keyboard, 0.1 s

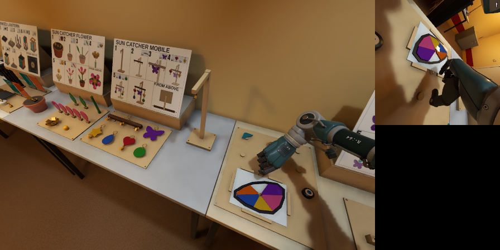R 298 545 329, -22 94 27, -70 4 -71, 28, tips 16 17 107, 16 77 108, 7 44 72, -10 41 63, -22 40 57. Base. Camera 573, 0 70 71, 100 0 0

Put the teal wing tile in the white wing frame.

> a1 w21 k2 e10 l1 x1 middle 0 0 2 little -1 0 1
